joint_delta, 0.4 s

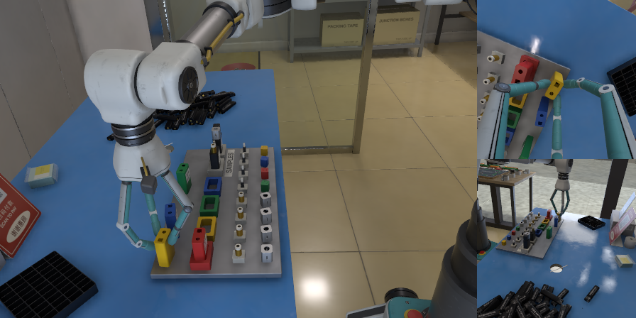R joints 96 5 -99 86 89 -81 80, 598 130 67, 0 0 -100, 100 3 0, 24, tips 0 -19 199, 15 10 199, -15 10 199. Torso joints 246. Base. Camera 338 584 538, 20 -82 -54, -98 -20 -6

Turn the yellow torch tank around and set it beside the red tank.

R519528505550509494203485t500507498i497495498m504496499 B500500500
